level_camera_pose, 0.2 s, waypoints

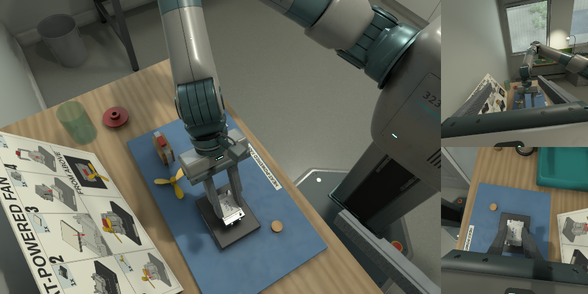R 20 646 249, 20 91 -35, -87 0 -50, 39. L 80 329 66, -58 13 81, 81 -1 58, 128. Camera 724, 0 85 52, 100 0 0
R505662312520591465413500450039 L520582266442513581581499558128

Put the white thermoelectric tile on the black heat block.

R505662312520591465413500450060
